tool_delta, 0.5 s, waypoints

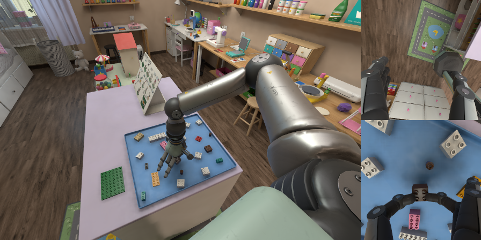R -17 629 387, -1 100 1, -67 0 -74, 17, tips 0 -19 129, 23 94 137, 0 16 130, -23 94 136. L -666 341 -60, 0 100 0, 85 0 52, 126, tips 0 76 145, 23 -74 147, 0 -74 147, -23 -74 147. Base. Head -32 43. Camera 673, 0 69 72, 100 0 0

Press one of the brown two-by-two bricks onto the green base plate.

R438586474500500517485t500507497i500492504m500490495r500487508 L500500500500500500500 B500500500
